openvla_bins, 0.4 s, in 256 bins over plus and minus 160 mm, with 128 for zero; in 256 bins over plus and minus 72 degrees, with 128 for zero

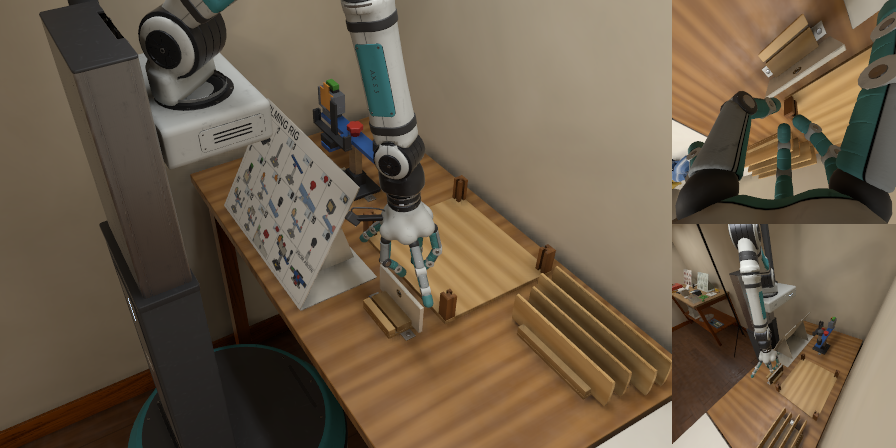R 143 79 1254, 15 78 60, 87 -39 29, 24, tips 0 -20 147, 113 -37 129, 11 16 146, -11 16 146, -113 -37 129. Base. Camera 1024, -4 -77 -64

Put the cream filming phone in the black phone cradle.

126 133 131 128 127 127 38 128 128 128 128 128 128 128 128 128 128 128 128 128 128 128 128 128 128
